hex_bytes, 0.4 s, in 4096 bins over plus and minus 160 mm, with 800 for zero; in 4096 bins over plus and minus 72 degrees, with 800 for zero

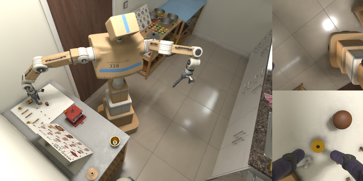R -758 1243 754, 0 100 0, 42 0 -91, 37, tips 0 -27 146, 0 27 147. L 466 902 781, 0 100 0, -94 0 -35, 126, tips 0 75 146, 0 -74 147. Base. Camera 1305, 8 79 60, 99 -10 0

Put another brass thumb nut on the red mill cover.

8017FB89F800800800B538008008008008008008037FC802800800800000800800800800800800800800800
